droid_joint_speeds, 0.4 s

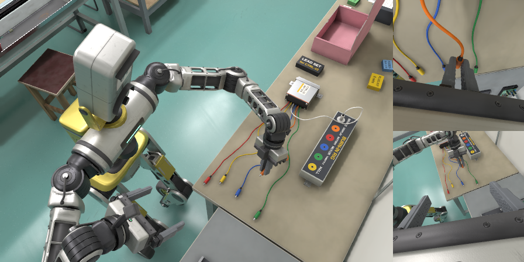R joints 83 60 -28 109 -57 89 -9, 363 -184 414, 25 78 -57, 95 -30 1, 110. L joints 63 43 -53 90 -96 92 103, 499 182 83, 4 -35 -94, 88 -43 20, 11. Torso joints 394. Base. Camera 612 -349 1163, -32 44 -84, 86 50 -7

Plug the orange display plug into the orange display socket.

[0.00, 0.00, 0.00, 0.00, 0.00, 0.00, 0.00, 0.00, 0.07, 0.45, 0.07, 0.06, -0.11, 0.02, -0.78, 1.00, 0.000, 0.000, 0.000, 0.000]
